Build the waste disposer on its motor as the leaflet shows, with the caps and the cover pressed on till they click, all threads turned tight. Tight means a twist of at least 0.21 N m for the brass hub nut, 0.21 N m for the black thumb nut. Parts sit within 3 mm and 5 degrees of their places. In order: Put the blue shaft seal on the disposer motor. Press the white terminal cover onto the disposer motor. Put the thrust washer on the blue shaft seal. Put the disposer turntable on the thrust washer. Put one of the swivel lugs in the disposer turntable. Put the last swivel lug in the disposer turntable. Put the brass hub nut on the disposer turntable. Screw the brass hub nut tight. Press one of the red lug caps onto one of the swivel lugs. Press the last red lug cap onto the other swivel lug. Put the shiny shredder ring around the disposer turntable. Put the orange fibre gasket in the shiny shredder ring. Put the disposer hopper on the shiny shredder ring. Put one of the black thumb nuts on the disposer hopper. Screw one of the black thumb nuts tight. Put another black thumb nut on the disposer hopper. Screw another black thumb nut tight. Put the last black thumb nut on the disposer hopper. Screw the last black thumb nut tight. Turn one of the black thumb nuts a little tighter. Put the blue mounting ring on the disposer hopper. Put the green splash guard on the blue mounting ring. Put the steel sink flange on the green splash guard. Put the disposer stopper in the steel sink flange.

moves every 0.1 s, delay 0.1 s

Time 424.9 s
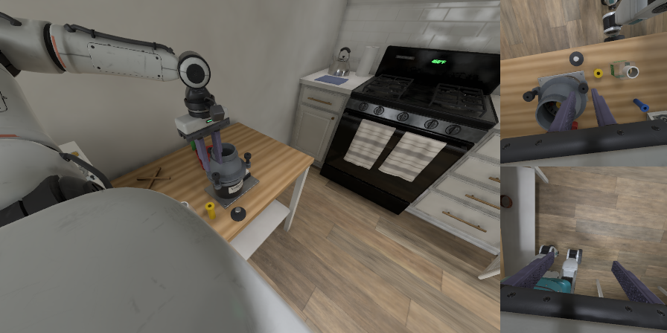C542 R582552237500600500571500429128e609497167 L474583350500600500429500429035e407502318 E545542

L458488504e479495470
L450497504e479495465
L447500505
L446501505
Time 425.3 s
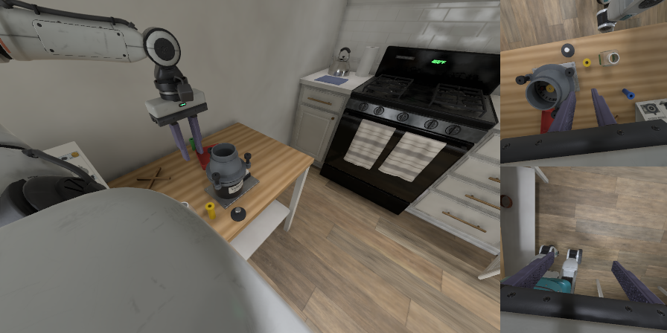C542 R582552237500600500571500429128e609497167 L458575351501600500429501429035e399499305 E545542

L448502505
L460502504
L473501503
L486500502
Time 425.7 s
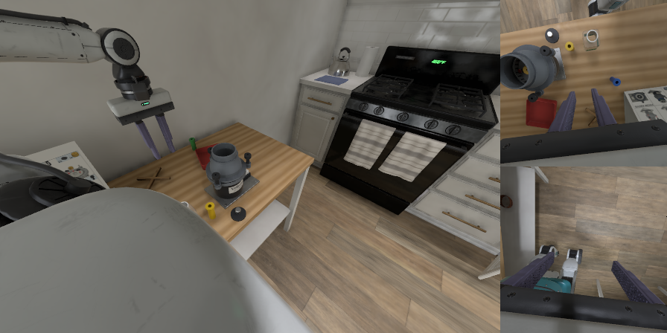C542 R582552237500600500571500429128e609497167 L437576353502600500429501429035e393498292 E545542

hold
hold
hold
B504500500
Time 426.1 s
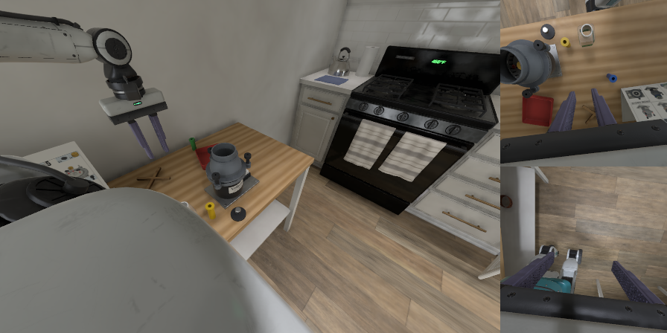C542 R582552237500600500571500429128e609497167 L433576353501600500429500429035e393498291 E545542

B516500502
B532500503
L502501502 B543500504
B544500504
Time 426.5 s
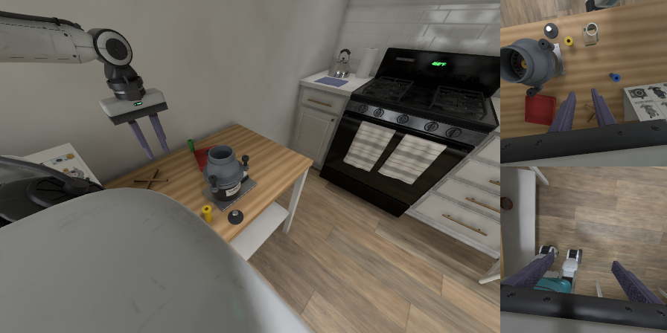C542 R583552237500600500571500429128e609497168 L434576354501600500429501429035e394498292 E545542

B536500503
B520500502
B505500503
B498500507
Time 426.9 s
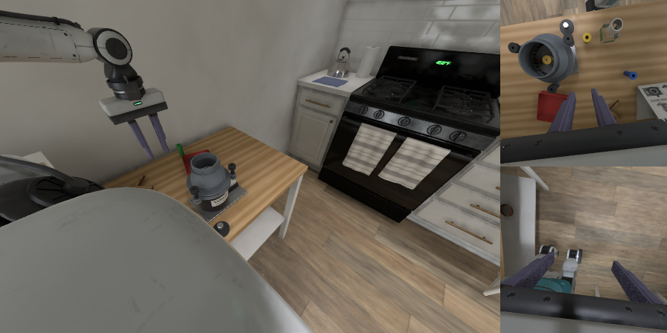C543 R582552237500600500571500429128e608496167 L433576353500600500429500429035e392498290 E545542

B498500515
B499500524
B500500531
L499500500 B501500538
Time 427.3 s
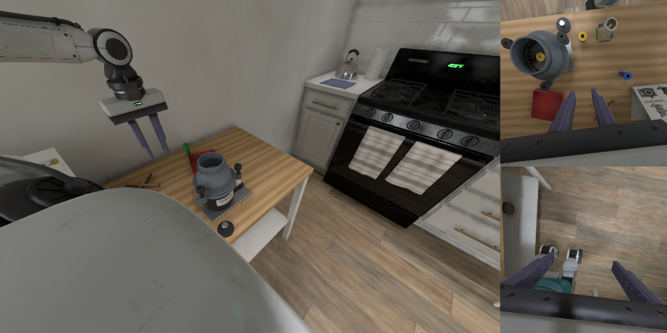C542 R582552237500600500571500429128e608497167 L433576353500600500429500429035e393498291 E545542

B501500546
R500500501 L499500500 B500500552
B500500558
L499500499 B500500563
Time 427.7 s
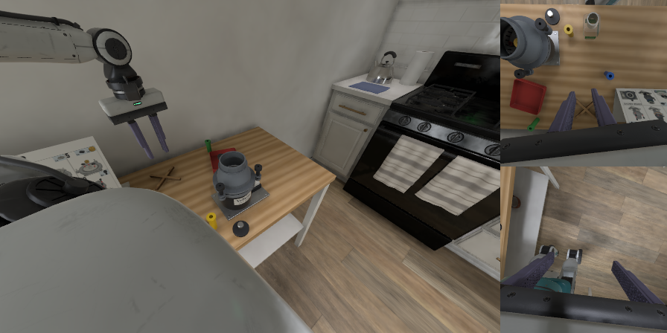C542 R582552237500600500571500429128e608496167 L433576353500600500429500429035e393498291 E545542

B500500568
R500500501 B500500572
B500500575
B500500578
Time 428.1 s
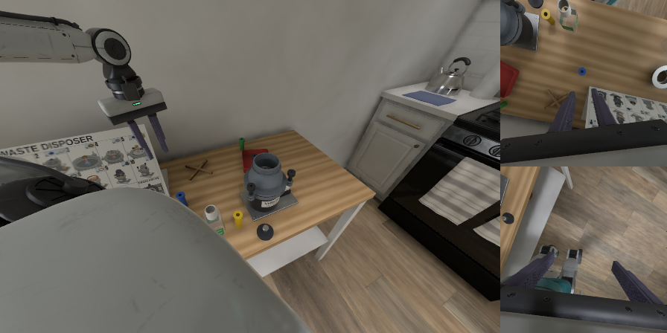C542 R582552237500600500571500429128e609496168 L433576353501600500429500429035e393498290 E545542

B500500580
B500500581
B500500580
B500500580
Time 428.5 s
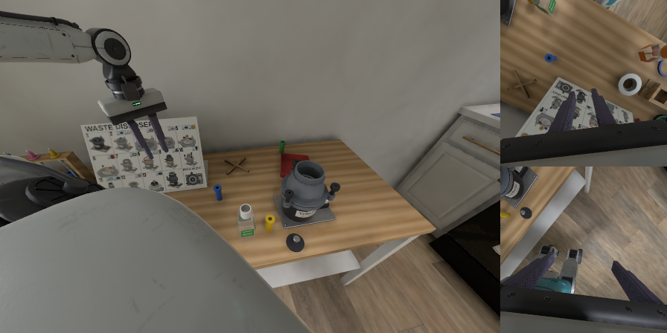C542 R582552237500600500571500429128e609496168 L433576353501600500429500429035e393498290 E545542

B500500579
B500500576
B500500573
B500500569
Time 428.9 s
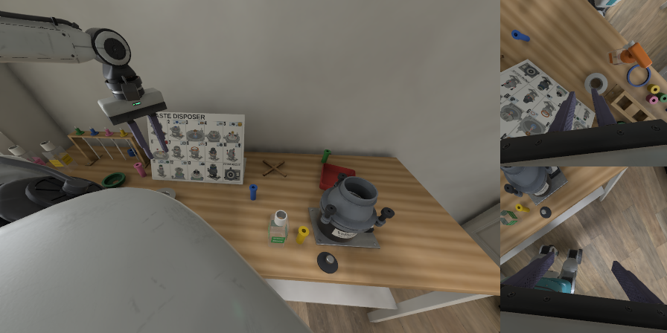C542 R582552237500600500571500429128e609496168 L433576353501600500429501429035e393498290 E545542

B500500565
B500500560
B500500554
B500500547
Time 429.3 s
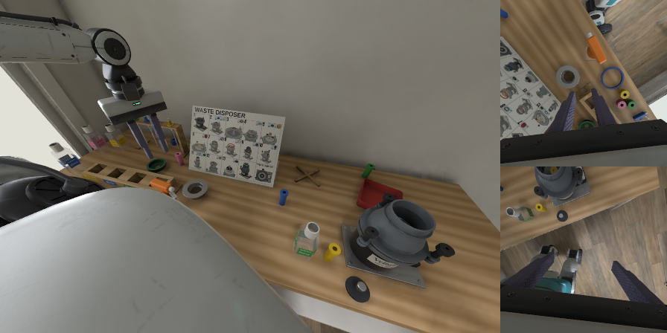C542 R582552237500600500571500429128e609496168 L433576353501600500429501429035e393498290 E545542

R500500499 B500500541
L501500500 B500500534
B500500526
B500500518
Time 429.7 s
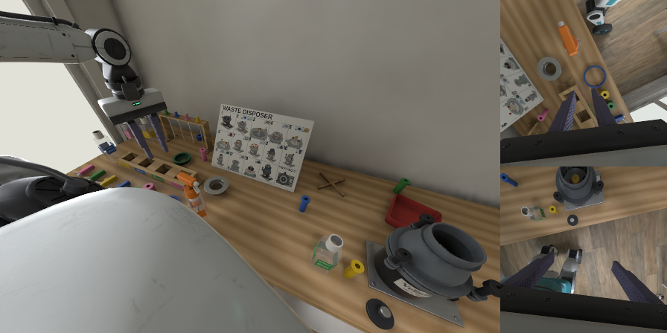C542 R582552237500600500571500429128e609496168 L433576353501600500429501429035e393498291 E545542

R501500499 L501500501 B500500510
hold
hold
hold
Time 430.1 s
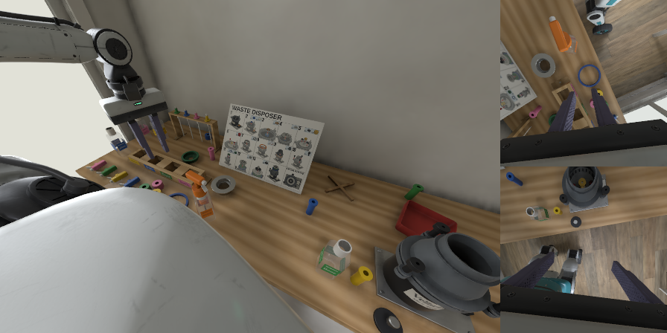C542 R583552237500600500571500429128e609497167 L434576354501600500429500429035e393498291 E545542

hold
L498507499500499500540
L496516497500499500540
L494527495500498500540
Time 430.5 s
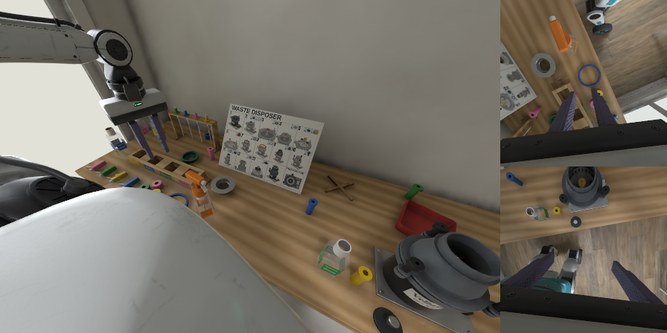C542 R583552237500600500571500429128e609497167 L433577353500600500430500429035e393498291 E545542

L492537493500497500540
L491542493500497500540
L492544494501497500540
L495545496501498500540
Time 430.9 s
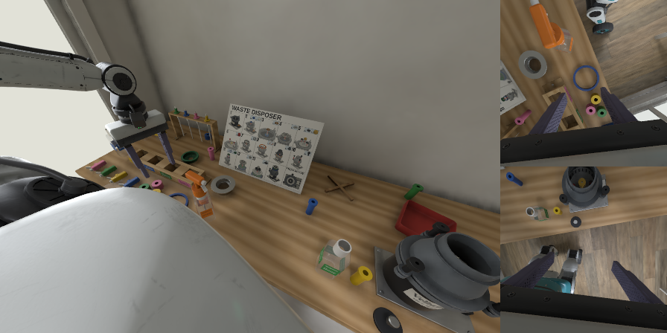C542 R583552237500600500571500429128e609497167 L430592351500600500433500426075e392500291 E545542

L497545498500499500540
L499544499500499500540
L500541500500500500525
L500531500
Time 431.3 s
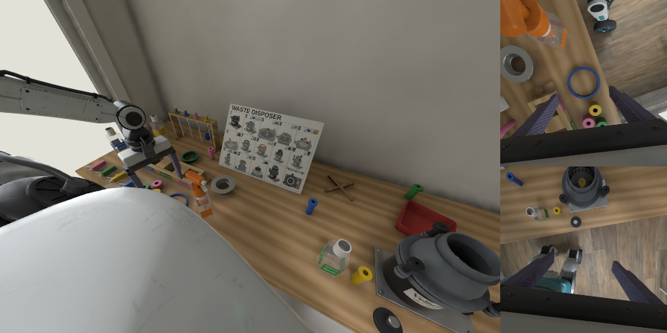C542 R583552237500600500571500429128e609497167 L428610350501600500434500425111e392505297 E545542

L500520500
L500509500
hold
hold
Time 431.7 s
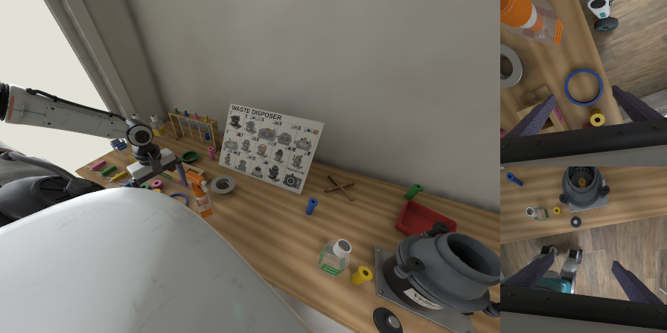C542 R583552237500600500571500429128e609497167 L428622349501600500434500425125e393508302 E545542

hold
hold
L499505500
L499511500
L500519500
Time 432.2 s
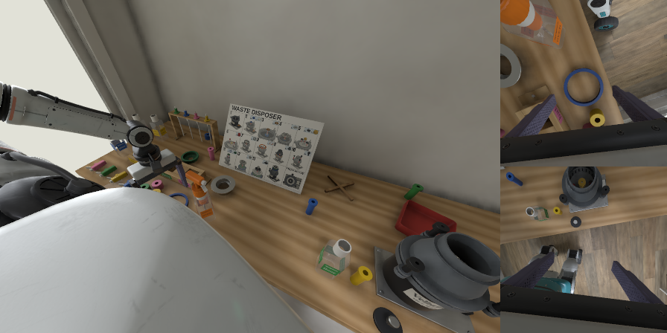C542 R583552237500600500571500429128e609497167 L428624350501600500434500425125e393509303 E545542

L500525500500499501500
L500526500
L500522501501500500500
L500515500
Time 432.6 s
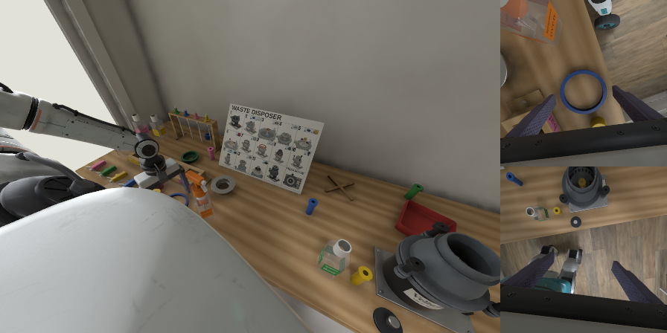C542 R582552237500600500571500429128e609497167 L428634350500600500435500424125e394513308 E545542

L500508500
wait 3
L500500500500500500460
L500500500500500500460
L500500500500500500460
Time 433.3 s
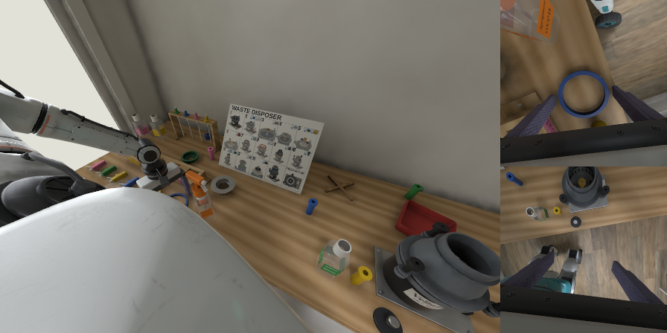C542 R583552237500600500571500429128e609497167 L428637350500600501435500424125e395515310 E545542

hold
L500500500500500500460
L500500500500500500490
L500497500500500500490
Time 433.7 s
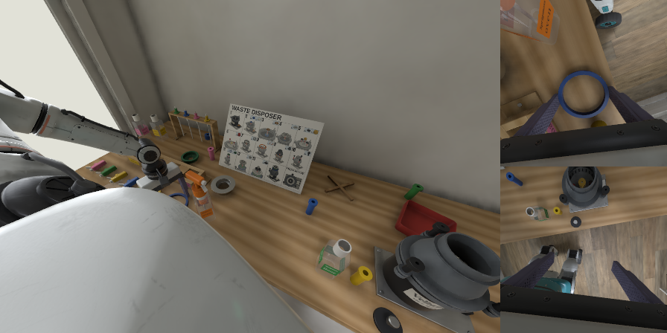C542 R583552237500600500571500429128e609497167 L428637350500600501435501424106e395515310 E545542

L500492500500500500490
L500481500
L500468500
L501456500
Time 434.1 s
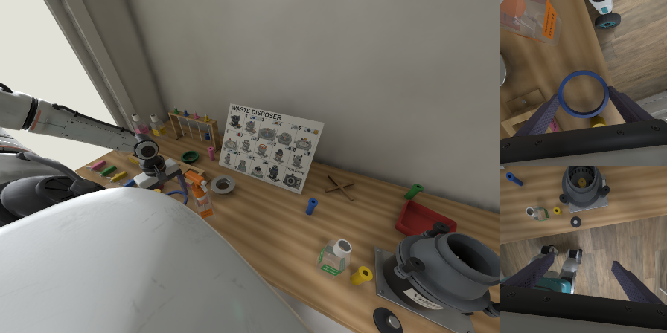C542 R583552237500600500571500429128e609497167 L428632350500600501435500424106e394513308 E545542

L500450500
L500447500
L500446500
L500447500
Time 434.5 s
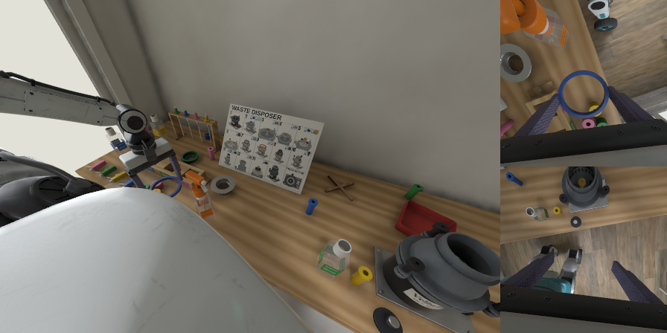C542 R583552237500600500571500429128e609497167 L428609350500600501435501424106e392504297 E545542

L501447500
L503449500500499500500
L509453501500497500500
L520461503499493500500
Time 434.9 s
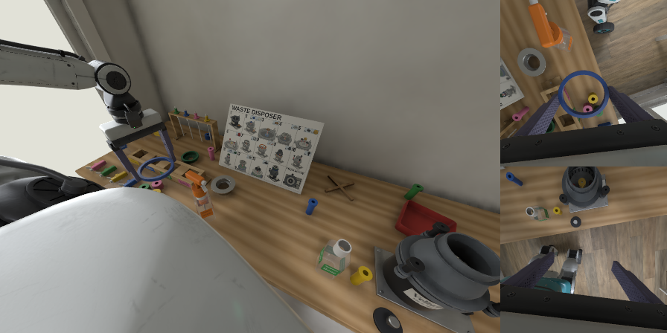C542 R583552237500600500571500429128e609497167 L429586350500600501435501424106e392498288 E545542

L534470505499489500500
L544477506500486500500
L549480507500484499500
L549480507500484499500
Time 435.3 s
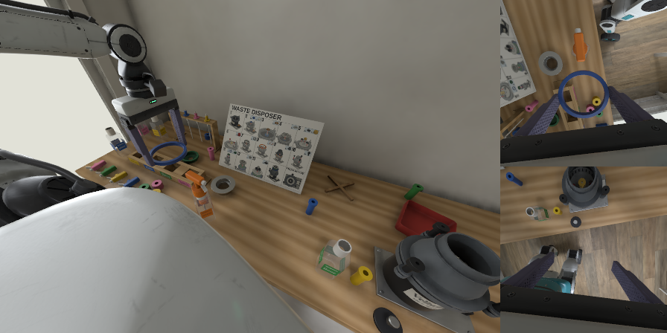C542 R583552237500600500571500429128e609497167 L445573352499600500450500413106e396495294 E545542

L549480507500484499500e524489529
L543483506501486499500
L531488504501490499500
L518492503501494499500
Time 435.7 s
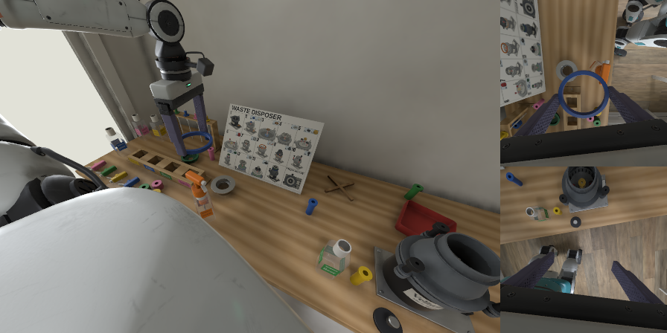C542 R582552237500600500571500429128e608497167 L464566354499600500471500404106e406491306 E545542

L507496502
hold
hold
hold
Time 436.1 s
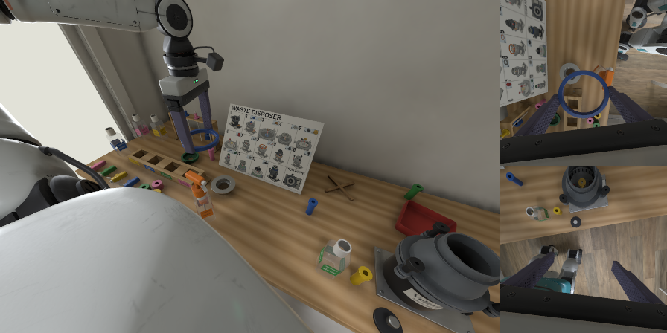C542 R583552237500600500571500429128e609497167 L468564355500600501474501403106e409489309 E545542

hold
B500500496
B500500488
B500500479
B500500472
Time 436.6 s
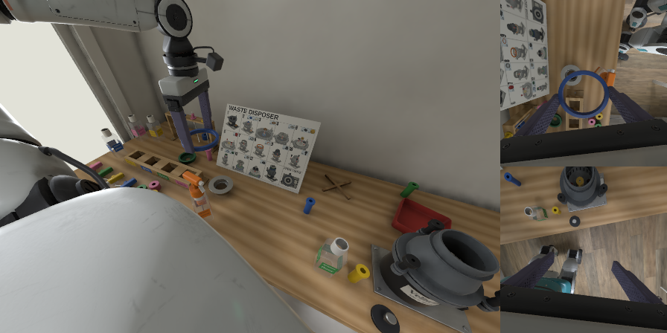C542 R583552237500600500571500429128e609497168 L468564355500600501474501403106e408489308 E545542

L501499500 B500500464
R500500499 B500500456
B500500449
L501499499 B500500444
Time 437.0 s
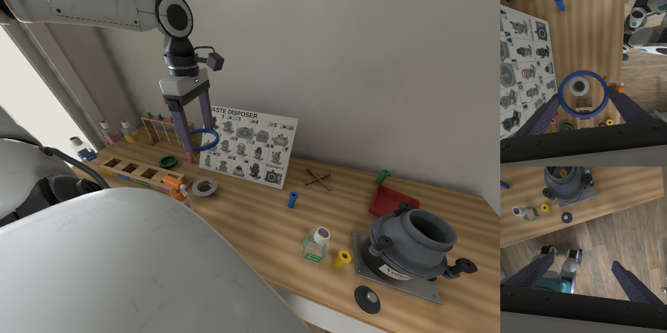C542 R583552236500600500571500429128e610497169 L468564355499600501474500403106e407489307 E545542

B500500438
B500500433
B500500428
R500500499 B500500425
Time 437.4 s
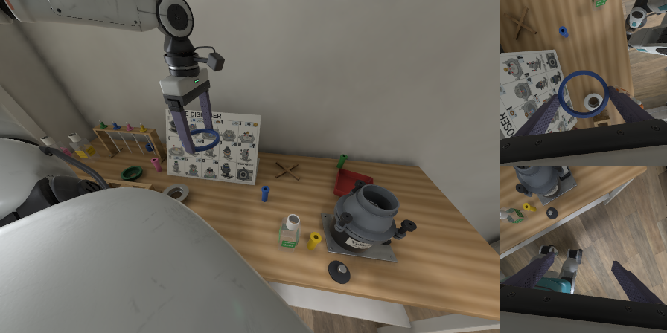C542 R583552236500600500571500429128e610497170 L468564355499600501474500403106e407489306 E545542

L501499500 B500500423
B500500421
B500500420
B500500419
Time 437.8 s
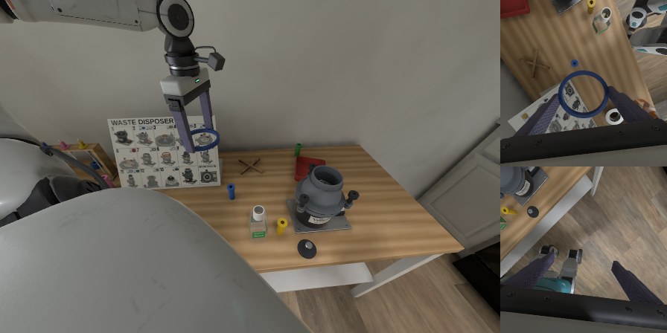C542 R582552236500600500571500429128e610497170 L468564355499600501474500403106e406489306 E545542

B500500420
B500500422
B500500425
B500500429
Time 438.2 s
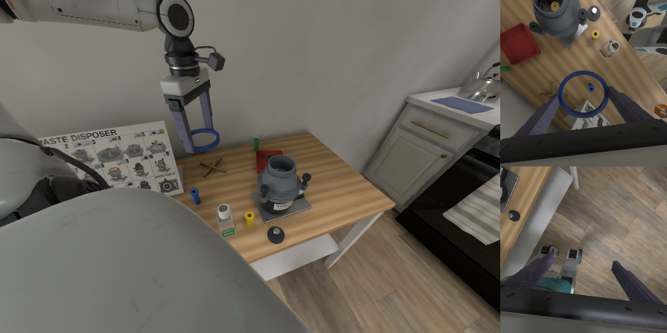C542 R582552236500600500571500429128e610497170 L468564355499600501474500403106e407489306 E545542

B500500433
B500500438
L499500500 B500500443
B500500449
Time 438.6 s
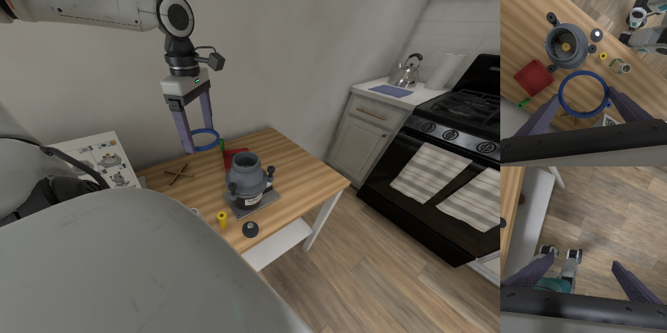C542 R582552236500600500571500429128e609497167 L468564355499600501474500403106e409489309 E545542

B500500456
B500500464
R500500501 B500500472
L499499500 B500500480
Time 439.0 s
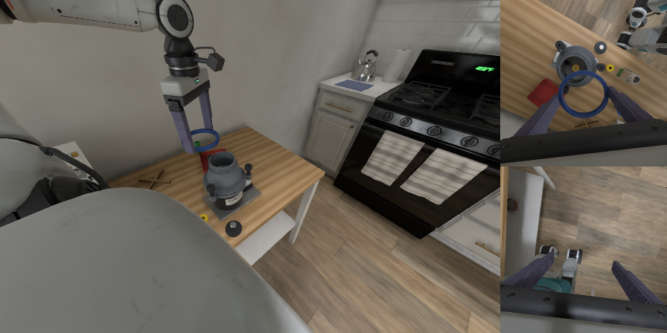C542 R582552236500600500571500429128e609497168 L468564355499600501474500403106e408489308 E545542

B500500488
L499499500
hold
hold
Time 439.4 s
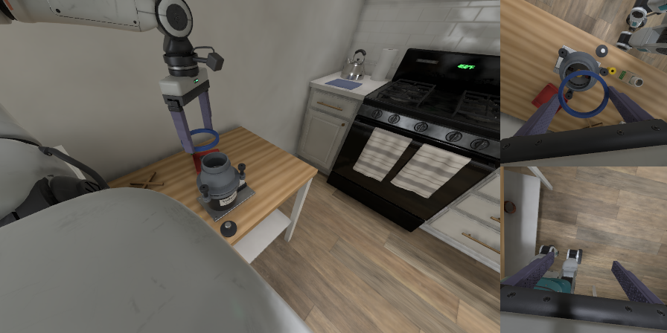C542 R582552236500600500571500429128e609497167 L468564355500600501474501403106e409489309 E545542

hold
L501500500
L505505501500501500500
L509512502500502500500
L514522503500503499500
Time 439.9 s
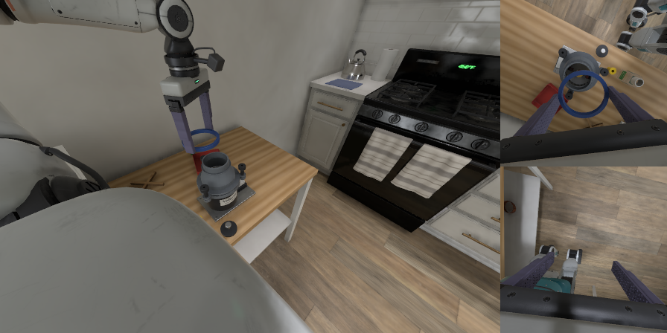C542 R583552236500600500571500429128e609497167 L468565355500600501474501404106e409489309 E545542

L517529504500503499500
L513529503500503499500
L507524501e505506510
L503515500e503502505
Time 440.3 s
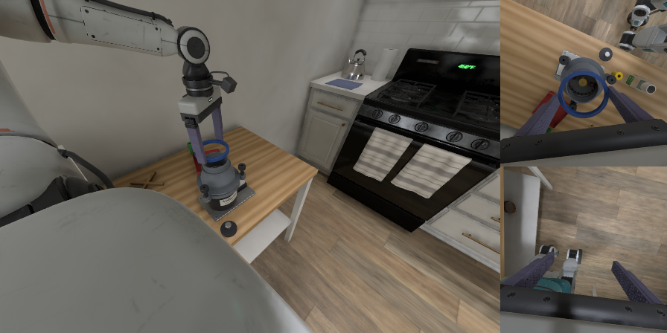C542 R582552236500600500571500429128e609497167 L474577356500600500469500405106e413493316 E545542

L501508500e501501502
L500504500
hold
hold
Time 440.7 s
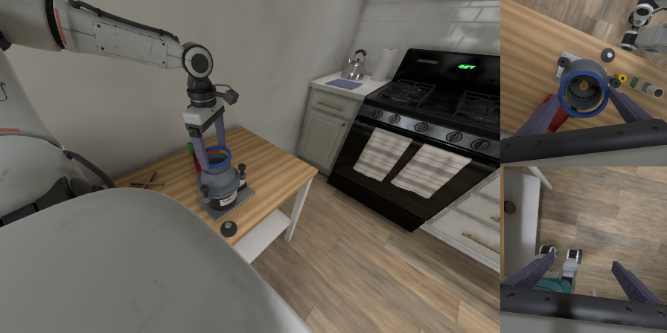C542 R582552236500600500571500429128e609497167 L475582357501600501469501405106e413494318 E545542

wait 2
L500500500
L500501501
L499503500501501500500
L499504500
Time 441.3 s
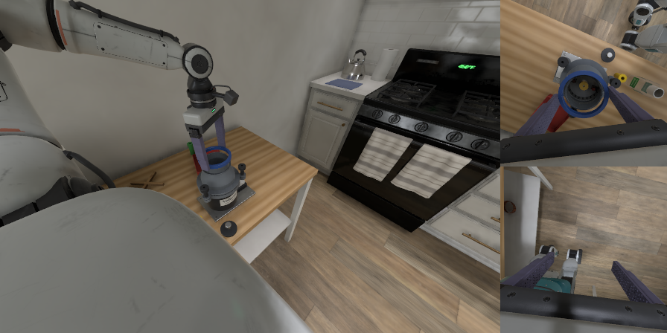C542 R582552236500600500571500429128e609497167 L475582357501600501469501405106e414494318 E545542

L500505500
L501507500
L500508500
L500508500
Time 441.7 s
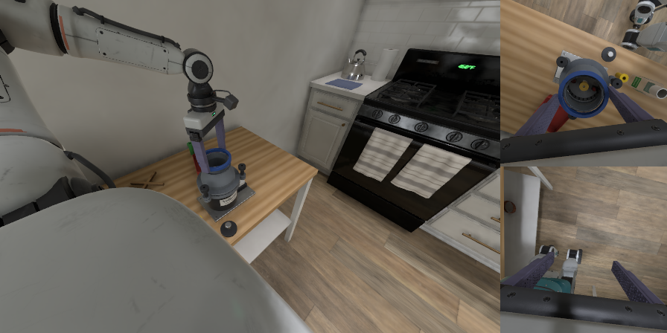C542 R582552236500600500571500429128e609497167 L475585357501600501468502405106e413495319 E545542

L500509500
L500508500
L500505499
L500502499
